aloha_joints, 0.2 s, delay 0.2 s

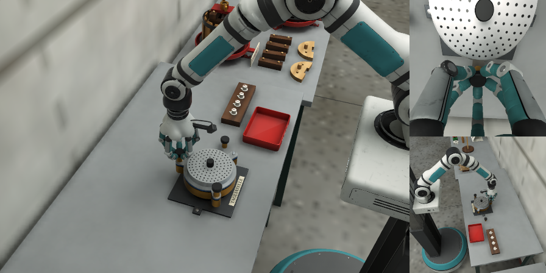R joints -10 47 94 0 39 -34, 627 98 114, 0 0 -100, 72 69 0, 23, tips 0 -20 145, 19 -6 145, 11 16 145, -12 16 145, -19 -6 146. Torso joints 833. Base. Camera 230 870 1010, 27 -67 -69, -92 -39 2
[-0.170, 0.816, 1.634, -0.003, 0.687, -0.593, 0.15, 0.000, -0.020, 0.145, 0.019, -0.006, 0.145, 0.011, 0.016, 0.145, -0.012, 0.016, 0.145, -0.019, -0.006, 0.146, 0.833, 0.000, 0.000, 0.000]

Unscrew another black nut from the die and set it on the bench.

[-0.170, 0.813, 1.637, 0.000, 0.686, -1.453, 0.05, 0.000, -0.002, 0.135, -0.007, 0.001, 0.128, -0.004, -0.005, 0.128, 0.003, -0.004, 0.129, 0.007, 0.002, 0.128, 0.833, 0.000, 0.000, 0.000]
